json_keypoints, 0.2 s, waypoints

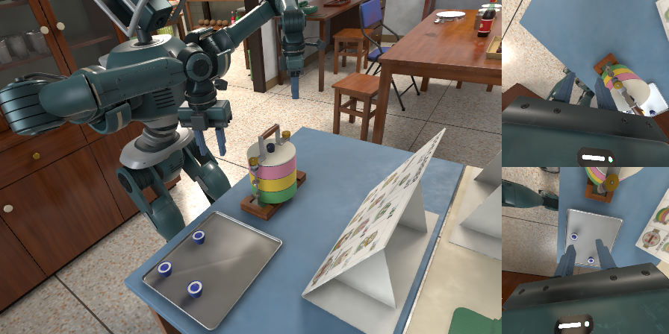R 393 -146 270, 0 0 -100, 91 42 0, 38. L 392 239 270, 0 0 -100, 57 -82 0, 38. Base. Camera 899 -582 667, -55 61 -57, 79 61 -11
{"right": {"points": [392.7, -146.3, 390.4, 366.7, -158.3, 270.2, 419.6, -133.6, 270.5]}, "left": {"points": [392.1, 239.6, 389.6, 408.8, 215.5, 269.6, 375.3, 263.3, 269.5]}, "base": [0.0, 0.0, 0.000]}

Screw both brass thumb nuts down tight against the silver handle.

{"done": true}
